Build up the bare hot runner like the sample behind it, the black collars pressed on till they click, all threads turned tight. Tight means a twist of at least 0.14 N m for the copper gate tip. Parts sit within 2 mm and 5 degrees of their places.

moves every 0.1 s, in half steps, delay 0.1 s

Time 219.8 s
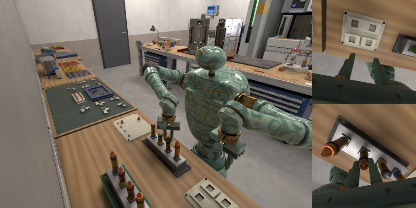C528 R512641414500600500403500525021e490566480 L558621357500600500443500582040e628585349

R501502503500612500500e519476496
R499502502500612500500e501500498
R499502502500610500500e497506498
R500502500500610500500e498504499
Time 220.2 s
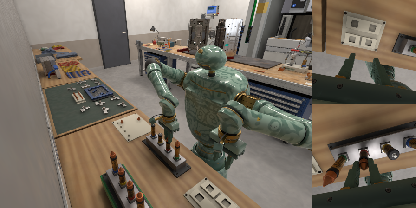C528 R512641414500600500454500589021e494561480 L558622357500600500443500582040e628585349

R502504501500612500500e503498499
R501504503500612500500
R501504503500610500500
R500504500500602500510
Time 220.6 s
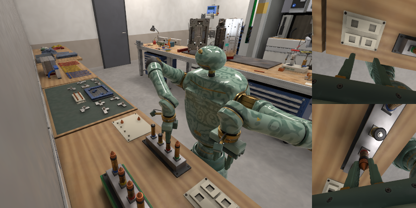C528 R512641414501600500535500594021e496559479 L558621357500600500443500582040e628585349

R500504500500564500508
R500502500499522502500
hold
hold
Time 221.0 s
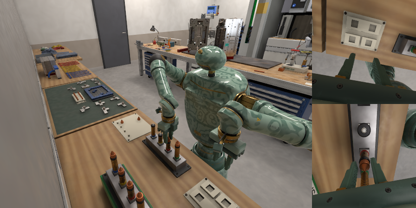C528 R512642414500600500568500573031e501555478 L558622357500600500443500582040e628585349

hold
hold
hold
hold
R501498503500454500500
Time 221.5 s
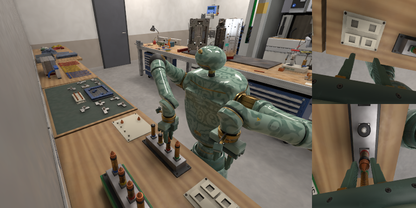C528 R512642414500600500568500574029e501554478 L558621357500600500443500582040e628585349

R502498501500408500500
R500500500500390500500
R500500500502390501500
R502500501502390501500
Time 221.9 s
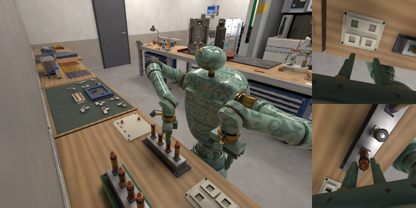C528 R512642414500600500510500600029e495560479 L558621357500600500443500582040e628585349

R502498501500390500500
R502498501500388500500
R500500500500388500500
R500500500500390500500
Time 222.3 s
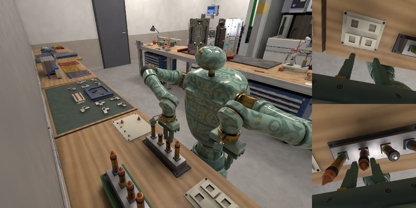C528 R512642414500600500426500567029e487572480 L558621357500600500443500582040e628585349

R502500501500390500500
R502500501499388502500
R502498501499388502500
R502498501502388501500
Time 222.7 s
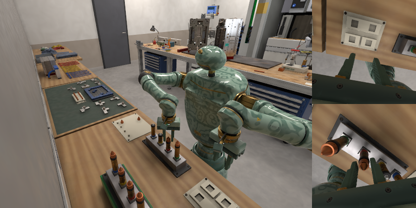C528 R512642414500600499400500500029e484580480 L558621357500600500443500582040e628585349

R501500503502390501500
R500500500500390500500
R500498500499390502500
R502498501499388502500
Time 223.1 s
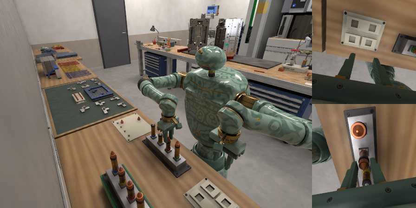C528 R512642414500600500432500426029e482589480 L558621357500600500443500582040e628585349

R502500501500388500500
R502500501500390500500
R502500501499390502500e506546492
R502498501499390502500
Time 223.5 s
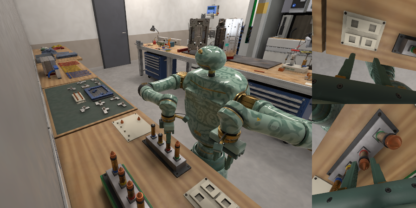C528 R512642414501600500509500400029e482598479 L558621357500600500443500582040e628585349

R500498500499390502500
R500500500499388502500
R502500501502388501500e506524495
R502500501502390501500e505512496
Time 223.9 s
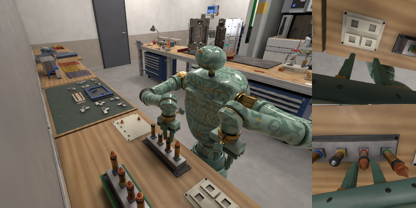C528 R512642414500600500580500440029e483607477 L558622357500600500443500582040e628585349

R500498500499388502500e501504498
R502498501499388502500e499500502
R501500503500396500500e499496502
R500500500500436500500
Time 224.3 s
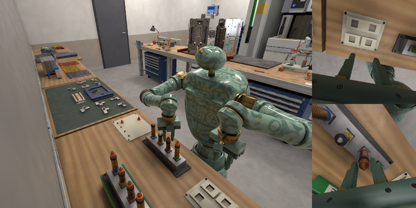C528 R512642414500600500598500518029e484608477 L558621357500600500443500582040e628585349

R500498500500476500500
hold
R502500501500502500471
R502500501
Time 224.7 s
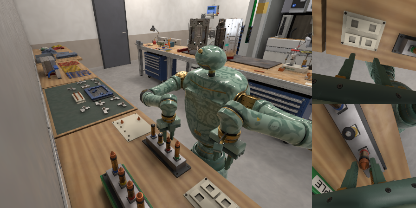C528 R512641414500600500593500537029e484608477 L558622357500600500443500582040e628585349

hold
hold
R501500503500508500500
R501500503500546500500
R502500501500586500500
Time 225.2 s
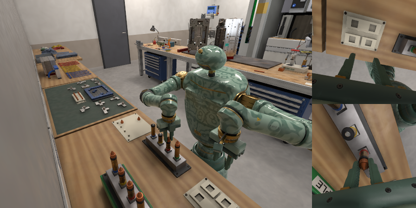C528 R512641414500600500594500534021e484608477 L558622357500600500443500582040e628585349

R502500501501608498500
R502500501499612497500
R502500501500610500500
R502500501500610500500
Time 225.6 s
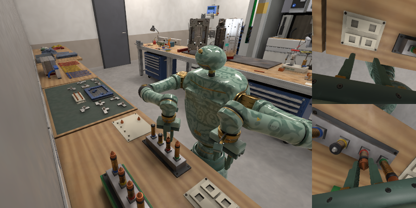C528 R512641414500600500593500463021e482599479 L558621357500600500443500582040e628585349

R500500500501612498500
R500500500499612497500
R502500501500610500500
R502502501500610500500
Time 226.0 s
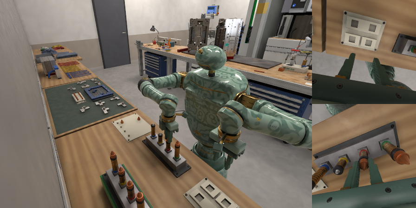C528 R512641414500600500535500406021e482589480 L558621357500600500443500582040e628585349

R502502501500610500500
R502502501500612500500
R502502501500612500500
R500502500500610500500
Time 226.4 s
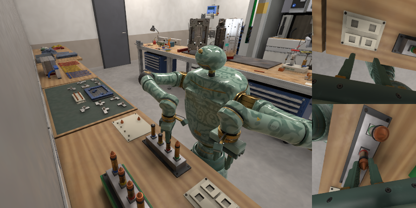C528 R512641414500600500454500411021e484579480 L558621357500600500443500582040e628585349

R502502501500610500500
R502502501500612500500
R499502502498612499500
R499504502498610499500
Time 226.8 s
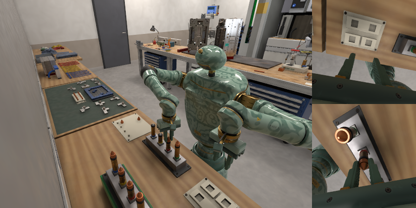C528 R512641414500600500403500474021e488570480 L558621357500600500443500582040e628585349

R502504501500610500500
R500504500500610500500
R500504500500610500500e515484496
R499504502500612500500e503498499
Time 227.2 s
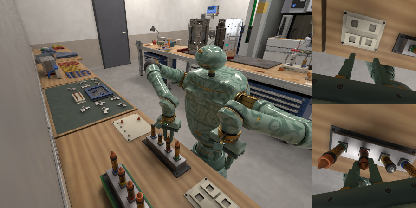C528 R512641414500600500416500554021e494561480 L558621357500600500443500582040e628585349

R499504502500612500500e498504499
R499504502500610500500e496506499
R499504502500610500500e500500500
R499504502500612500500
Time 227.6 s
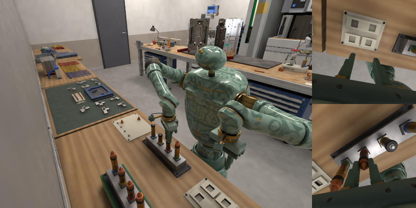C528 R512641414500600500483500599021e494561479 L558621357500600500443500582040e628585349

R502504501500610500500
R502504501500604500510
R499504502500566500508
hold
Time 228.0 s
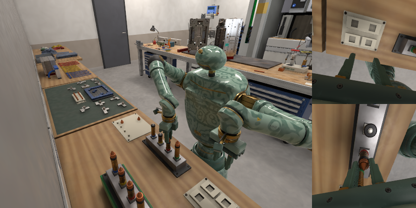C528 R512642414500600500560499580031e500556478 L558621357500600500443500582040e628585349

R502498501499502502500
R502498501
hold
hold
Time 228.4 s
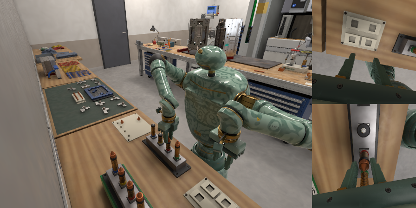C528 R512642414500600500568500573029e501554478 L558621357500600500443500582040e628585349

hold
hold
R502500501500454500500
R502500501500408500500
R500500500500390500500
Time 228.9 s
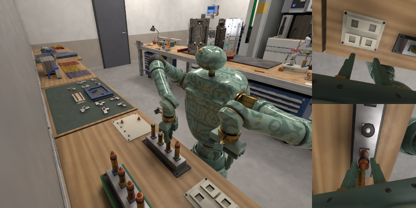C528 R512642414500600500540500592029e497558479 L558621357500600500443500582040e628585349

R500498500500388500500
R502498501500390500500
R502498501502390501500
R500500500502388501500
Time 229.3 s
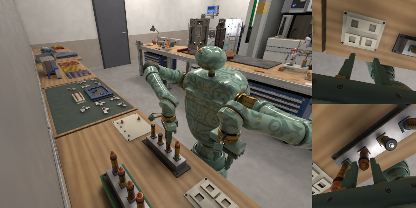C528 R512642415500600500469500595029e491565480 L558621357500600500443500582040e628585349

R500500500500390500500
R502500501500390500500
R502498501500390500500
R502500501500390500500
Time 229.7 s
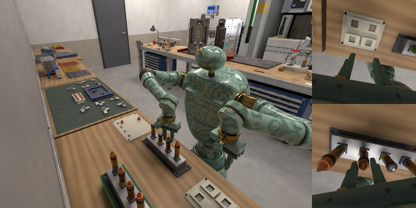C528 R512642415500600500409500541029e486575480 L558621357500600500443500582040e628585349

R502500501499390502500
R500500500499390502500
R500498500500390500500
R502498501500388500500
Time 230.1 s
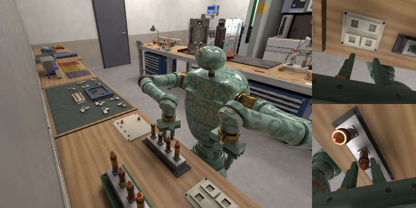C528 R512642414500600500408500461029e483584480 L558621357500600500443500582040e628585349

R502500501499388502500
R502500501499390502500
R502498501501390503500
R500498500502388501500
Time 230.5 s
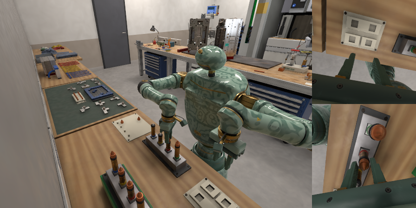C528 R512642415500600500467500406029e482593480 L558621357500600500443500582040e628585349

R500500500500390500500e505546493
R502500501500390500500
R502500501499390502500
R502498501499390502500e510544492
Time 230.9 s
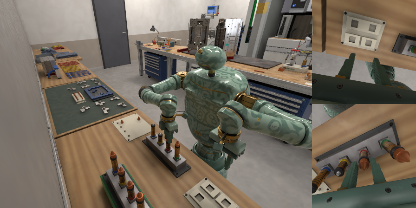C528 R512642414500600500548500412029e483602478 L558621357500600500443500582040e628585349

R502498501499388502500e508532496
R499500502500388500500e502508497
R500500500500390500500e500498500
R502500501499390502500e500498500
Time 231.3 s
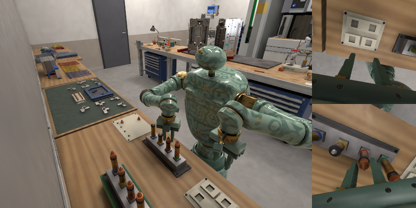C528 R512642415500600500597500476029e484608477 L558622357500600500443500582040e628585349

R502498501499396502500e501502498
R501500503500436500500
R500500500500476500500
hold
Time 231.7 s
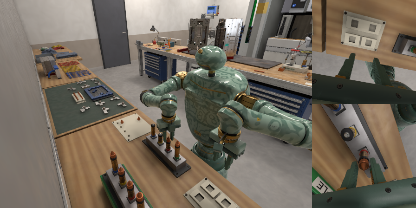C528 R512642415500600500594500535029e484609477 L558622357500600500443500582040e628585349

R502498501500500500471
hold
hold
hold
R502498501500508500500
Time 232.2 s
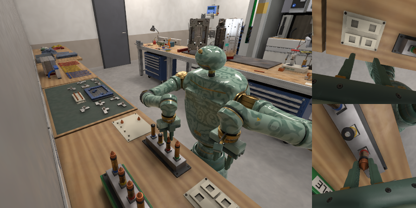C528 R512642414500600500593500536021e484609477 L558621357500600500443500582040e628585349

R502498501500548500500
R502498501500588500500
R502500501501606498500
R502500501501610498500
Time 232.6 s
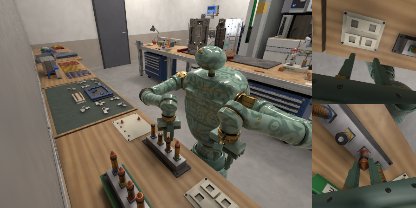C528 R512642414499600500600501502021e483605478 L558621357500600500443500582040e628585349

R502500501500612500500
R502500501500610500500e496462509
R500500500499610497500
R500500500499612497500
